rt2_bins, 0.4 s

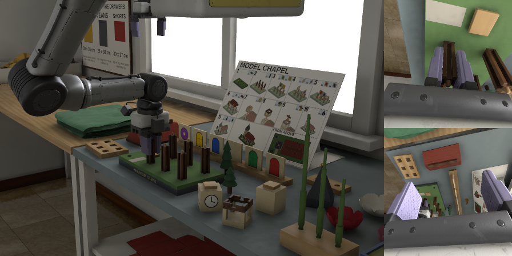R 640 -200 359, 0 0 -100, 0 -100 0, 94. L 271 35 68, -1 1 -100, -1 -100 -1, 18. Base. Camera -781 705 459, 76 -59 -26, -61 -79 1

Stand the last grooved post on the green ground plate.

0 128 128 128 128 128 128 0 128 128 128 128 128 128 180 128 128 128
